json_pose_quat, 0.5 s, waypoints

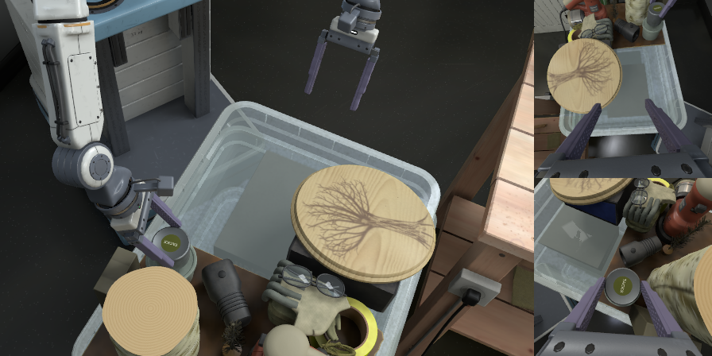R 783 -309 878, 30 35 -89, 76 -64 0, 65. L 722 79 967, 27 -42 -87, -85 -53 0, 80. Camera 1211 -491 1807, -40 36 -84, 57 82 8
{"right": {"position": [0.783, -0.309, 0.878], "rotation": [0.098, -0.881, -0.410, -0.213], "gripper": 0.065}, "left": {"position": [0.722, 0.079, 0.967], "rotation": [0.124, 0.846, -0.466, 0.228], "gripper": 0.080}}

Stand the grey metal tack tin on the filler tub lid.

{"right": {"position": [0.783, -0.315, 0.864], "rotation": [0.097, -0.881, -0.410, -0.214], "gripper": 0.055}, "left": {"position": [0.721, 0.079, 0.967]}}
